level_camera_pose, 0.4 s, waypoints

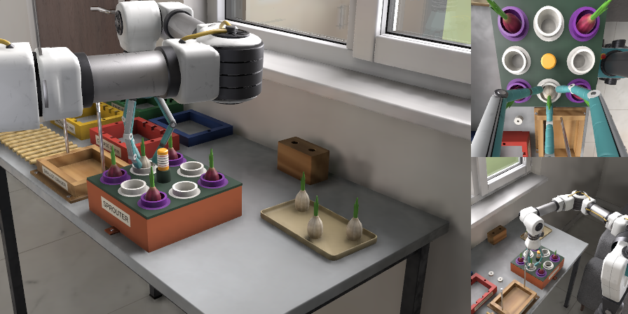R -194 504 1213, -1 100 1, -98 -1 -18, 33, tips 0 -23 199, 20 11 200, -20 12 199. Base. Camera 605, 0 38 92, 100 0 0
R451626553499600501402499482033t500500500i500500500m500500500 B500500500

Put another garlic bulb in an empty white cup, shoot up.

R451621553499600501402499482038t500497500i503501500m498501500
